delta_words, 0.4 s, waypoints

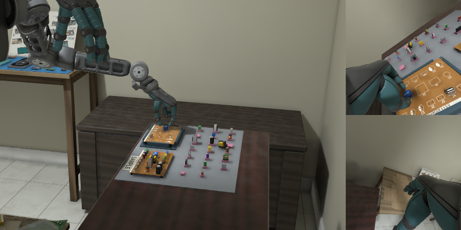R -159 176 814, 0 100 0, 78 0 -62, 96, tips 15 -12 123, 21 106 124, 4 106 125, -13 107 122. L -15 641 1687, 0 100 -1, -99 0 14, 11, tips 15 -29 124, 15 -66 125, 7 -43 74, -10 -40 66. Base. Camera 682, 1 34 94, 100 -2 0

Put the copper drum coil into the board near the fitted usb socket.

R right 0t500500500 L right 40 up 12 near 8 ccw 7 close 4t500496499i500504499m499499500r500500500 B500500500
